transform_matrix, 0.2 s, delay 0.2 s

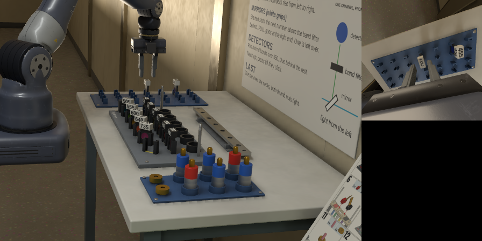R 468 323 87, 1 0 -100, 100 0 1, 31. Base. Camera 37 -1519 505, 28 91 -29, 96 -27 6
matrix: -0.004 1.000 0.008 0.468 1.000 0.004 0.003 0.323 0.003 0.008 -1.000 0.087; gripper: 0.031
base: 0.000 0.000 0.000

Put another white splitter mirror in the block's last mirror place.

matrix: -0.004 1.000 0.008 0.468 1.000 0.004 0.003 0.322 0.002 0.008 -1.000 0.080
